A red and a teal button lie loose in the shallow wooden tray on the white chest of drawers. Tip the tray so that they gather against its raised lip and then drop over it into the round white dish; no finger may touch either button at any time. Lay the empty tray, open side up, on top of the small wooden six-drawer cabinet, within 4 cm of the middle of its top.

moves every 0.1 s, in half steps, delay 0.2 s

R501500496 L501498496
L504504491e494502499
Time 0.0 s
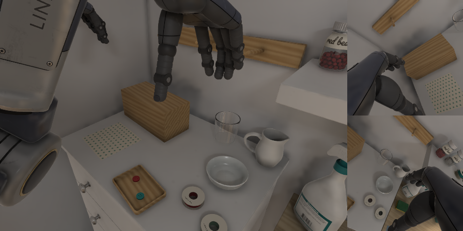C532 R504529323500600500569500573096t515488623i521606624m504606625r487607622l472604602e448542298 L439533397500600500431500427096t515512623i521394624m504394625r487393622l472396602e386548367

L511512482e486504499
R499498496 L519528465500502500500e476510496
L531546448e467514492
L540556436502502500500e465514491
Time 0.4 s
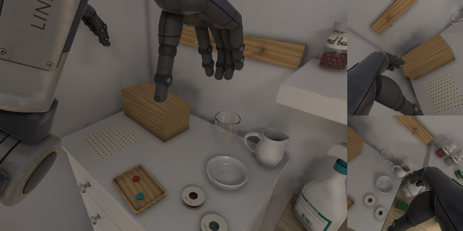C532 R504529323500600500569500573096t515488623i521606624m504606625r487607622l472604602e448542298 L443538392500600500431500428096t515512623i521394624m504394625r487393622l472396602e383549366

L541562432500504500500e479522485
L532562436500504498500e498534475
L532566436e511542466
R496498499 L539568435500504500500
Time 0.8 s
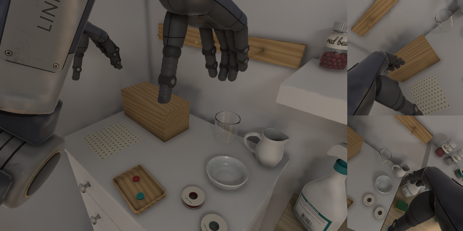C532 R504529323500600500569500573096t515488623i521606624m504606625r487607622l472604602e448542298 L452552377500600500429500430096t515512623i521394624m504394625r487393622l472396602e378554362

L545568435500504500500
R507502496 L545570435500504500500
L540572436500506500500
L535572441
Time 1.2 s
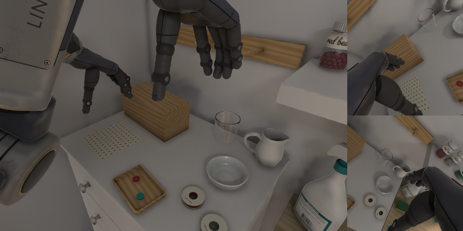C532 R504529323500600500569500573096t515488623i521606624m504606625r487607622l472604602e448542298 L460566365500600500427500431096t515512623i521394624m504394625r487393622l472396602e381564354

L532574444500504498500
R497498497 L531580448500506498500
L530584452500508500500
L525580459500508500500
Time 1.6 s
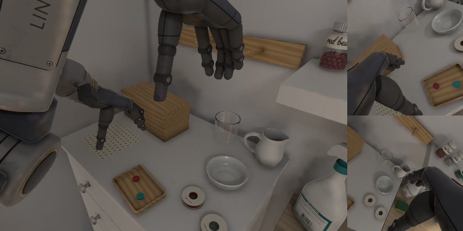C532 R503529323500600500569500573096t515488623i521606624m504606625r487607622l472604602e448542298 L468583353500600500425500434096t515512623i521394624m504394625r487393622l472396602e381572342

L518574469500506500500
L509558482500504500500
L502538492
L500520498
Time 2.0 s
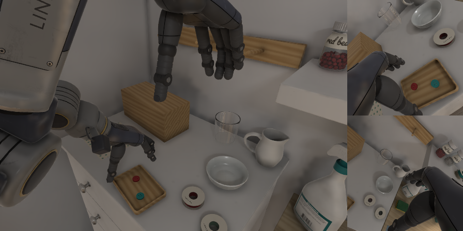C532 R504529323500600500569500573096t515488623i521606624m504606625r487607622l472604602e448542298 L472600346499600500421499438096t515512623i521394624m504394625r487393622l472396602e379577333

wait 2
L499498498
hold
L499500498
L500506500500500498500
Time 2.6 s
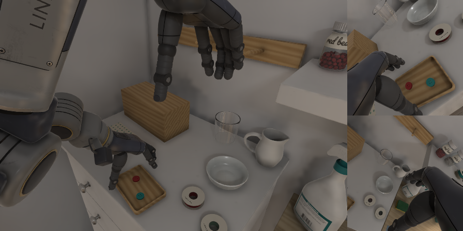C532 R504529323500600500569500573096t515488623i521606624m504606625r487607622l472604602e448542298 L473602346500600500421500438096t515512623i521394624m504394625r487393622l472396602e378577331

L500512502
L498516501
L498518500
L500520498e495500497
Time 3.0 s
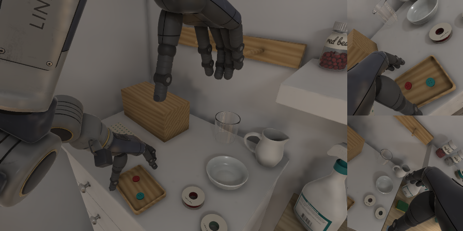C532 R504529323500600500569500573096t515488623i521606624m504606625r487607622l472604602e448542298 L472604347500600500422500438096t515512623i521394624m504394625r487393622l472396602e377578329

L501520496t500495501i500504501m500505500r500505500l500503502e496500499
L499514498t500489501i500512501m500512500r500512500l500509505
L499508498t500489501i500512501m500512500r500512500
Lt500492500i500511500m500511500r500511500l501509504
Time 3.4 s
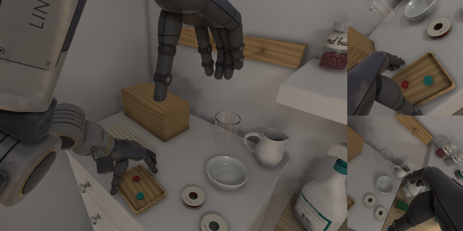C532 R504529323500600500569500573096t515488623i521606624m504606625r487607622l472604602e448542298 L473609347500600500421500438093t515507624i521400626m504399625r488399622l472399604e376579328

Lt500493502i500500501m500498500r500501500l501501501
Lt500483503i500503502m500499501r500501500
Lt500472502i500508502m500501500l500498499
Lt500475502i500511502m500504500r500503500
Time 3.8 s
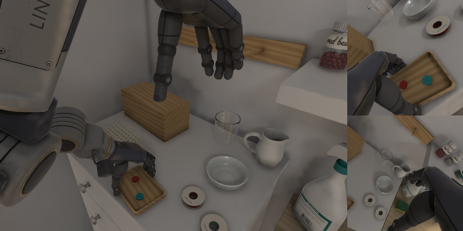C532 R504529323500600500569500573096t515488623i521606624m504606625r487607622l472604602e448542298 L473609347500600500421500438088t516505624i521403626m504403625r487404621l473405607e375579327

Lt500477501i500513502m500507500r500505501
Ll499498499
L500496500
L500486498502502500500m500506500
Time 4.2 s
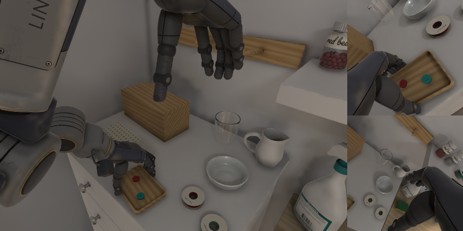C532 R504529323500600500569500573096t515488623i521606624m504606625r487607622l472604602e448542298 L472609347500600500421500438085t516502625i521402626m504402625r487403621l473407608e376579327

L503466497506508499500
L507452496512514501500
L514450495516522502500
L519456497518528502500
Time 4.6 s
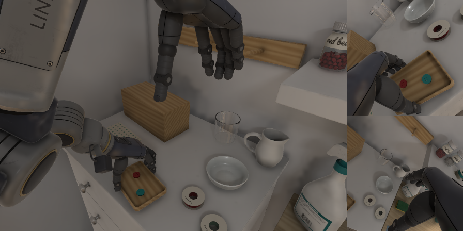C532 R504529323500600500569500573096t515488623i521606624m504606625r487607622l472604602e448542298 L473603347500600505418503443085t516502625i521402626m504402625r487403622l473408608e377577331

L523464497520528503500t498478501r501504500
L525468498520528503500
L529472499520528503500e522472545
L532474497520528501500e524470545
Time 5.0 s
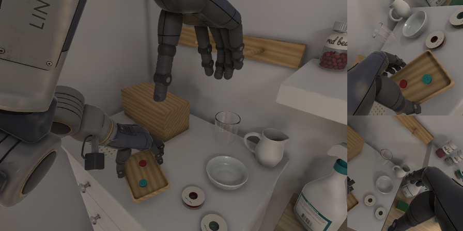C532 R504529323500600500569500573096t515488623i521606624m504606625r487607622l472604602e448542298 L479594347500598520408508463085t515502625i521402626m504402625r488403621l473408608e381573341

L533478498520528501500e525472539
L537480499520530503500e527474533
L539480499522530503500e530472530
L541484500520528501500t500478501i499513501r500505501e528470529
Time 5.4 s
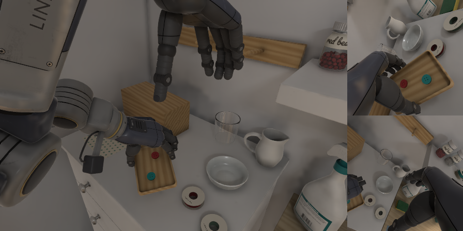C532 R504529323500600500569500573096t515488623i521606624m504606625r487607622l472604602e448542298 L488589348505593536401510489085t515502625i521402626m504402625r488403621l473407608e387566350

L541486500520528501500
L543486502520528503500
L545488501520528503500
L545490501520528501500
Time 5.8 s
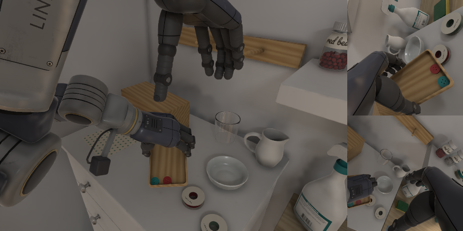C532 R504529323500600500569500573096t515488623i521606624m504606625r487607622l472604602e448542298 L496586349511587547401508509085t515502625i521402626m504402625r488405622l473407608e394559356

L545492501520528501500
L545492503520528501500
L547492503520530501500
L545494503520530503500
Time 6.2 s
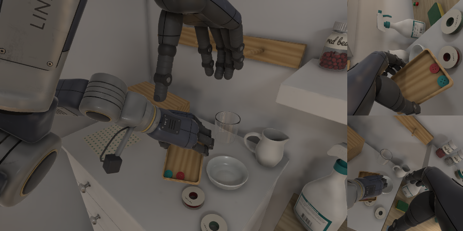C532 R504529323500600500569500573096t515488623i521606624m504606625r487607622l472604602e448542298 L507584351521579557405503531085t515502625i521402626m504402625r488406622l473407608e401553360

L545494503520528503500
L545492501520528501500
L543492502520528501500
L541494502520530503500t501478501m501507500r499500500e528456511
